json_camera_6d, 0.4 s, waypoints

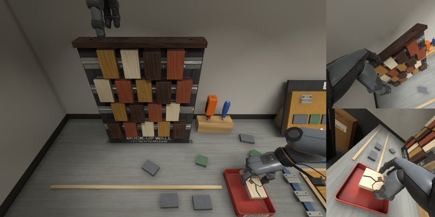R 335 272 582, 0 79 61, -99 -8 10, 33, tips 16 12 124, 26 78 125, 6 45 64, -14 43 57. L -127 -186 349, 0 75 66, -1 66 -75, 75, tips 17 -1 123, 28 -92 125, 6 -93 125, -17 -92 121. Base. Head 0 40. Camera 676, 0 -77 -64
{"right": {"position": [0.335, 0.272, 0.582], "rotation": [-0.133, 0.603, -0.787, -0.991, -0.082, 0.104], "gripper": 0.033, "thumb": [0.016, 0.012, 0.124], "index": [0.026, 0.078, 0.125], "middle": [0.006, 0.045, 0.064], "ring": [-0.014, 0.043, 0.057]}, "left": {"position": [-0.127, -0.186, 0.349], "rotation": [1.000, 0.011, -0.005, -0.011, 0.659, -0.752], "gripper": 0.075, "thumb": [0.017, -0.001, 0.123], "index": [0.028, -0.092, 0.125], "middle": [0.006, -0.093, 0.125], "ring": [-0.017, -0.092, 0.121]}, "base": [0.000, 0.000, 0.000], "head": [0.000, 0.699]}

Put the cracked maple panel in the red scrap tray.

{"right": {"position": [0.335, 0.271, 0.583], "rotation": [-0.131, 0.602, -0.788, -0.991, -0.078, 0.106], "gripper": 0.018, "thumb": [0.020, 0.033, 0.121], "index": [0.025, 0.058, 0.121], "middle": [0.006, 0.045, 0.064], "ring": [-0.013, 0.043, 0.056]}, "left": {"position": [-0.132, -0.179, 0.340], "rotation": [1.000, 0.012, -0.006, -0.012, 0.652, -0.758], "gripper": 0.076, "thumb": [0.017, 0.000, 0.123], "index": [0.028, -0.093, 0.125], "middle": [0.006, -0.093, 0.125], "ring": [-0.017, -0.092, 0.121]}, "base": [0.000, 0.000, -0.001], "head": [-0.001, 0.698]}
